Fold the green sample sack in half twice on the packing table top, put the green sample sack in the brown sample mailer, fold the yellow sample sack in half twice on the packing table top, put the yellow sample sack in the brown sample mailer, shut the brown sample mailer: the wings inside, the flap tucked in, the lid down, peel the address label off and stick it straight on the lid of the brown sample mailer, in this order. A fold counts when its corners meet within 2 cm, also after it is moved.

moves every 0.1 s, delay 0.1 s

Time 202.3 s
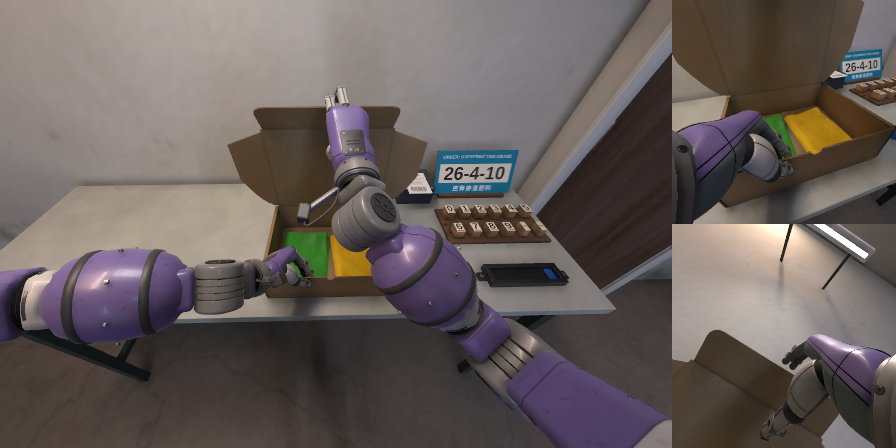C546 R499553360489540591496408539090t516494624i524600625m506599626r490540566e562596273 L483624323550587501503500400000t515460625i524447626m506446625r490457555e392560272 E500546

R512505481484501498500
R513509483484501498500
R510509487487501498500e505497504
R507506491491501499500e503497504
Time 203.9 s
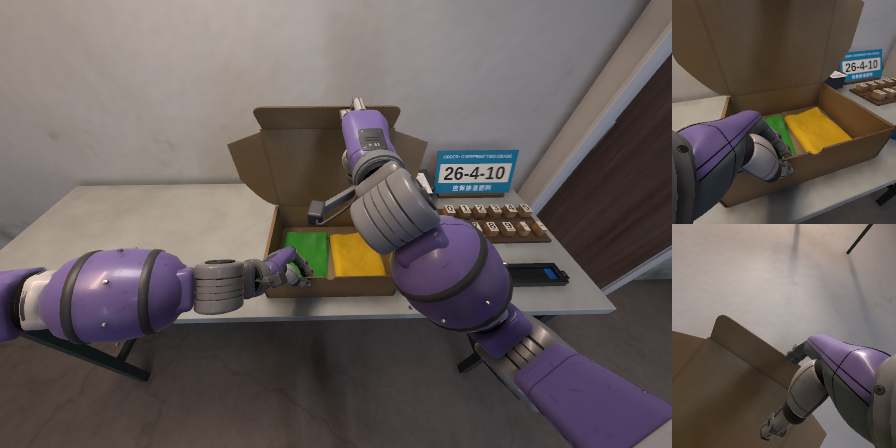C546 R506557350493564576494423564096t515494624i523609623m505613623r489540572e564594276 L483624323550587501503500400000t515460625i524447626m506446625r490457555e392560272 E500546

Ri500503498m500508497r500501504
Ri500503499m500508497r500501504
Ri500503499m500508497r500502504
Rm500507497r500502504
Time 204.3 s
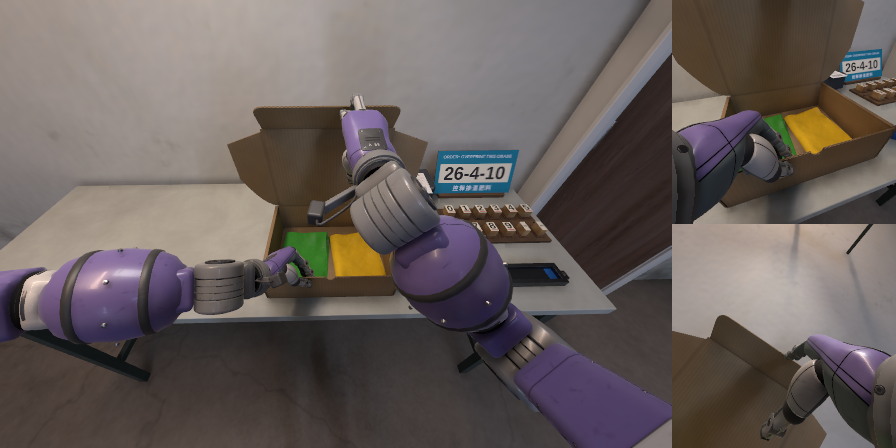C546 R506557350493564576494423564096t515494624i523611622m505623620r488541577e564594276 L483624323550587501503500400000t515460625i524447626m506446625r490457555e392560272 E500546

Ri501503498m500507496r500502504
Rm500507496r500502504
Rm500507496r500502504
Rm500507496r500502504
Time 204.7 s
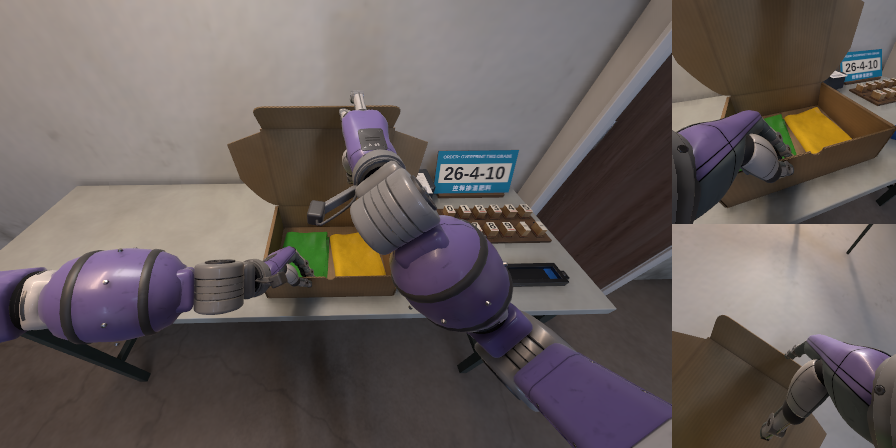C546 R506557350493564576494423564096t515494624i524611622m505632615r488544582e564594276 L483624323550587501503500400000t515460625i524447626m506446625r490457555e392560272 E500546

Rm500505497r500503504
R500499500i500503499m500504498r500503504
Rm500503499r500503504
Ri500503499m500503499r500503504
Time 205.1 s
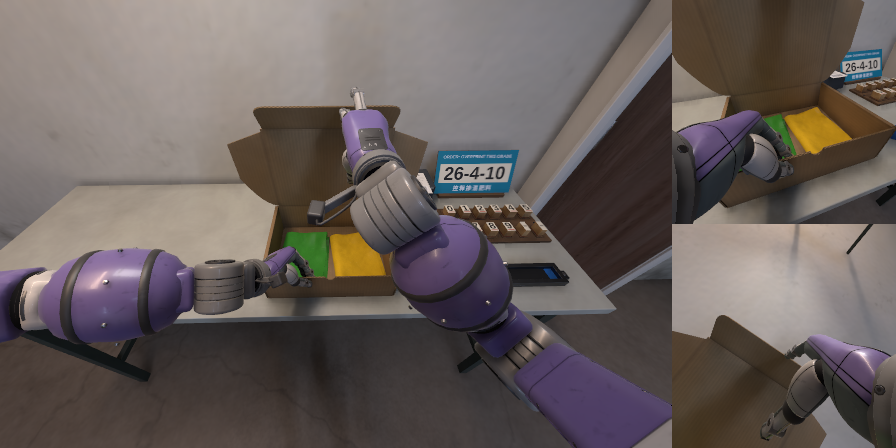C546 R506557350493564576494423564096t515494624i524613621m505639612r488547587e564594276 L483624323550587501503500400000t515460625i524447626m506446625r490457555e392560272 E500546

Ri500503498m500503498r500503504
Ri500503498m500503498r500503504
Rt504503501i500504498
Rt532522500i501513493m500503498r500504505
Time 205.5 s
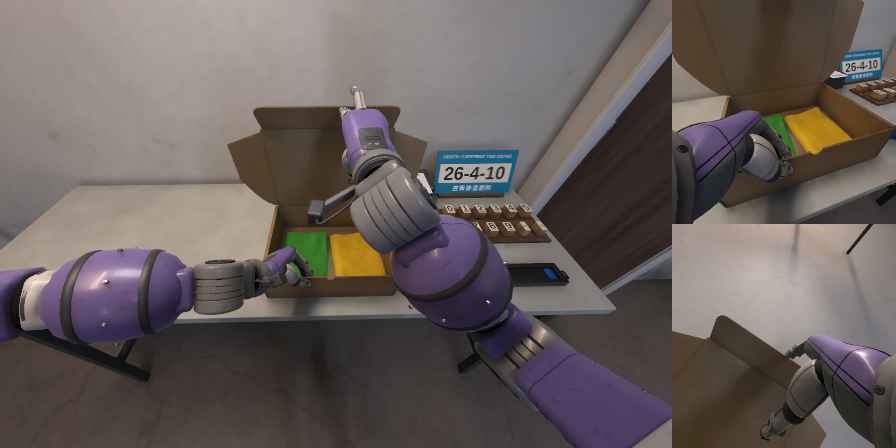C546 R506557350493564576494423564096t516494624i524613621m505643610r488551593e564594276 L483624323550587501503500400000t515460625i524447626m506446625r490457555e392560272 E500546

Rt555550488i502522485m500504498r499519520
Rt552574468i502522483m500507495r497559523
Rt518583454i502519483m500508494r495581505
Rt487565460i501511488r495570485
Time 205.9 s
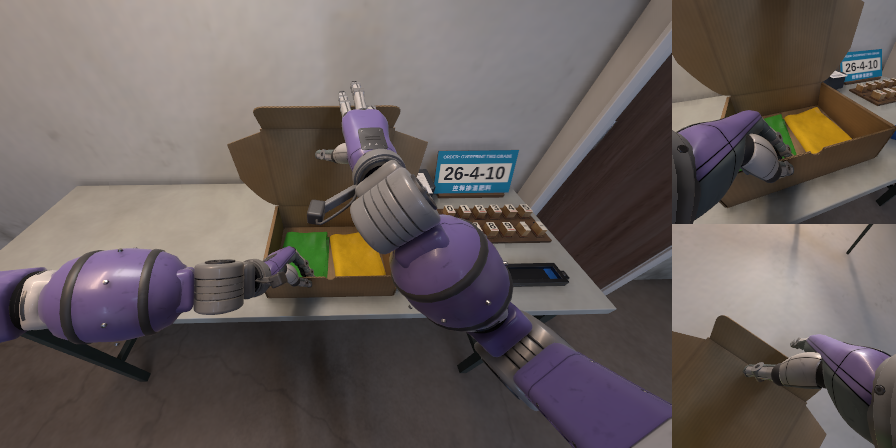C546 R506557350493564576494423564075t576553606i526636605m504649606r487589619e564594276 L483624323550587501503500400000t515460625i524447626m506446625r490457555e392560272 E500546

Ri501505494r497534483
Rt489511493r499510491
Rt493504499i500500499r500505495
R500501502
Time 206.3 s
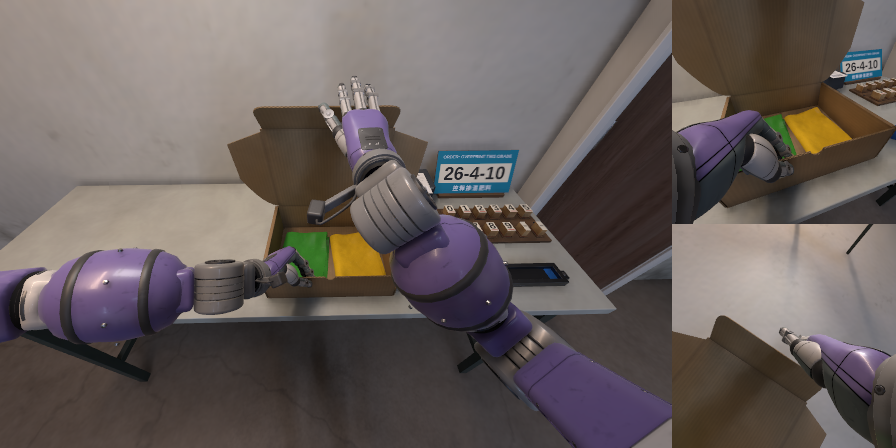C546 R506557350493564576494423564030t559602574i527641600m504653602r483641601e564594276 L483624323550587501503500400000t515460625i524447626m506446625r490457555e392560272 E500546

R499501505499500500500r500503497
R499502510497500500500i500501499
R498504516495500499500t501500500i500504495
R498505518495500499500
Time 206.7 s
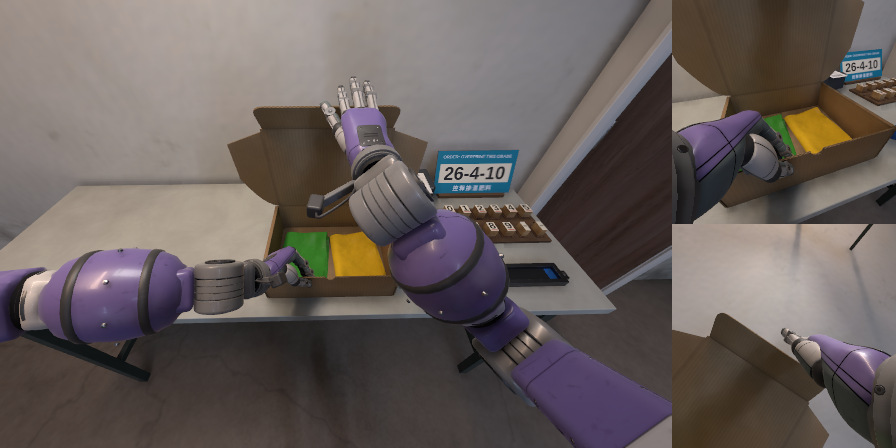C546 R505558353493567574494425566028t556604575i526639602m504653602r483645597e564593277 L483624323550587501503500400000t515460625i524447626m506446625r490457555e392560272 E500546

R498506516495500500500
R499507510t499500500
R500509504498500500500t498501500
R500512498 Li498510496m500503499
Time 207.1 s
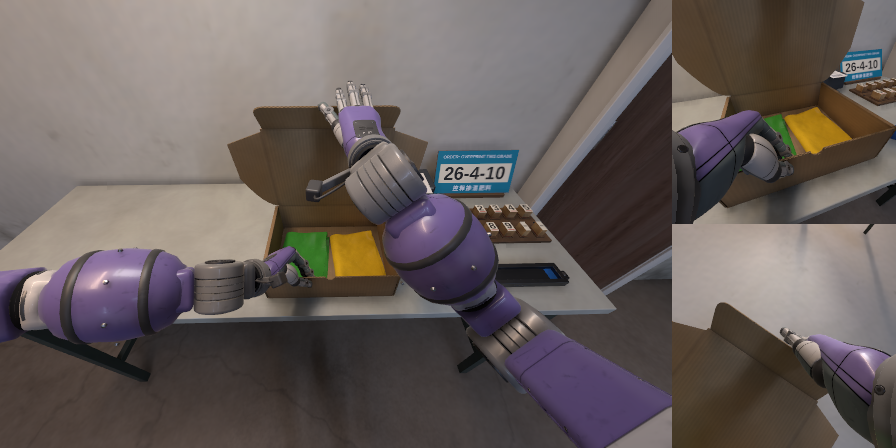C546 R505561358493571570493429570029t558603574i526640601m504653602r483645597e562591279 L483624323550587501503500400000t515460625i524447626m506447625r490457555e392560272 E500546

R500513494501500500500t499500500
R500515492503500500500i501503496
R500517492503500500500t499500500e508509486 Lt502486495i497511496
R500519492503500500500i501502497e508509485 Lt502484494i496512495m499505498
